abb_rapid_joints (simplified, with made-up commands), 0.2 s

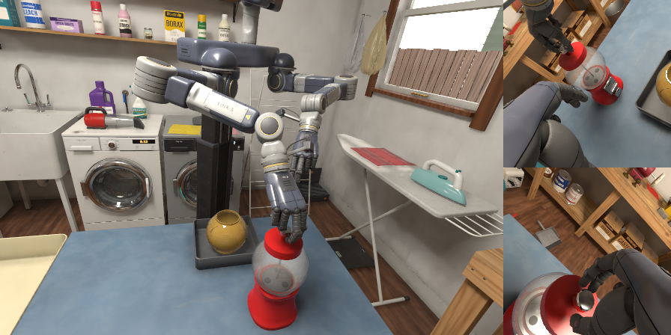R joints 76 97 -103 95 62 -54 62, 530 -441 1090, -1 0 -100, 87 -50 -1, 36, tips 15 21 125, 23 73 125, 6 72 125, -10 41 65, -21 39 59. L joints -4 94 -97 83 79 -49 25, 429 -201 1110, -1 0 -100, -38 93 0, 96, tips 15 13 123, 24 -106 124, 6 -106 125, -10 -40 66, -21 -39 60. Torso joints 716. Base. Camera 715 -890 1468, -50 75 -43, 81 58 9
T_ROB_R: MoveAbsJ [75.8,96.9,-103.1,95.2,62.1,-54.4,62.4], v10, fine, tool0;
T_ROB_R: g_MoveTo 36.1;
T_ROB_R: Set_thumb [15.1,21.4,124.7];
T_ROB_R: Set_index [23.5,72.6,125.3];
T_ROB_R: Set_middle [6.4,72.4,125.4];
T_ROB_R: Set_ring [-10.1,41.1,64.8];
T_ROB_R: Set_little [-21.4,39.0,59.3];
T_ROB_L: MoveAbsJ [-3.6,93.6,-96.9,83.2,79.0,-48.8,24.8], v10, fine, tool0;
T_ROB_L: g_MoveTo 96.0;
T_ROB_L: Set_thumb [15.3,12.5,122.6];
T_ROB_L: Set_index [23.7,-105.6,123.9];
T_ROB_L: Set_middle [6.0,-106.4,125.2];
T_ROB_L: Set_ring [-9.8,-40.4,65.8];
T_ROB_L: Set_little [-21.0,-39.1,59.7];
Set_torso [715.7];
Set_base [0.0,0.0,0.0];

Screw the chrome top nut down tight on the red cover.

T_ROB_R: MoveAbsJ [79.8,95.2,-101.9,92.0,75.0,-44.3,33.2], v80, fine, tool0;
T_ROB_R: g_MoveTo 36.2;
T_ROB_R: Set_thumb [15.2,21.5,124.7];
T_ROB_R: Set_index [23.5,72.5,125.4];
T_ROB_R: Set_middle [6.4,72.7,125.4];
T_ROB_R: Set_ring [-10.1,41.1,65.6];
T_ROB_R: Set_little [-21.1,39.1,59.3];
T_ROB_L: MoveAbsJ [-3.6,93.4,-97.0,83.0,78.9,-48.7,24.7], v10, fine, tool0;
T_ROB_L: Set_thumb [15.3,12.8,122.8];
T_ROB_L: Set_middle [5.9,-107.0,125.1];
T_ROB_L: Set_ring [-9.9,-40.3,65.7];
T_ROB_L: Set_little [-21.6,-39.2,59.1];
Set_torso [716.9];
